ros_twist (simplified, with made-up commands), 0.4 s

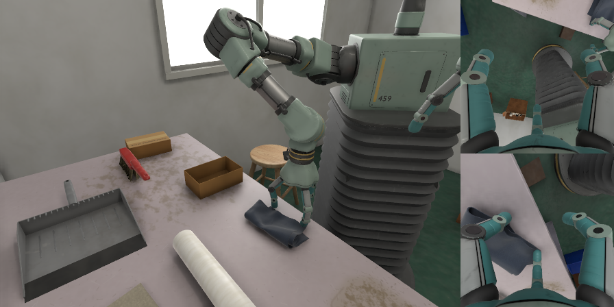R 355 -292 16, 1 0 -100, 17 99 0, 93, tips 0 -55 147, 46 27 147, -48 28 147. L 452 -30 301, 0 0 -100, 0 -100 0, 142, tips 0 82 147, 71 -41 147, -71 -41 147. Camera 940 -355 480, -87 -17 -46, -18 98 -2

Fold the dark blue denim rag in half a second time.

right_twist: {linear: {x: -0.005, y: 0.003, z: 0.046}, angular: {x: 0.01, y: 0.03, z: 0.00}}
right_gripper: {position: 0.110}
right_thumb: {thumb_x: 0.000, thumb_y: -0.030, thumb_z: -0.003}
right_index: {index_x: 0.028, index_y: 0.016, index_z: -0.001}
right_middle: {middle_x: -0.024, middle_y: 0.014, middle_z: -0.002}
left_twist: {linear: {x: 0.000, y: 0.000, z: 0.000}, angular: {x: 0.00, y: 0.00, z: 0.00}}
left_gripper: {position: 0.142}
left_thumb: {thumb_x: 0.000, thumb_y: 0.000, thumb_z: 0.000}
left_index: {index_x: 0.000, index_y: 0.000, index_z: 0.000}
left_middle: {middle_x: 0.000, middle_y: 0.000, middle_z: 0.000}
